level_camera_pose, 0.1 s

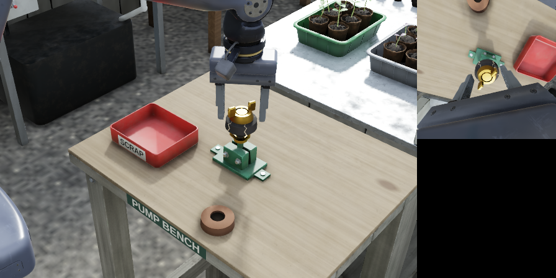R 59 590 853, 1 100 1, -99 0 11, 63. Camera 711, 0 61 80, 100 0 0
R515648463501600501401500511063

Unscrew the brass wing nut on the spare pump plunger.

R515648463501600501417500556063
